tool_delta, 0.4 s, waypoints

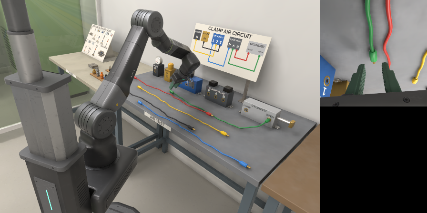R 104 555 1267, -34 83 44, -79 0 -61, 28. Base. Camera 603, 2 48 88, 100 -4 0

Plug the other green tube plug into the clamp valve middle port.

R512500523501501501500 B500500500
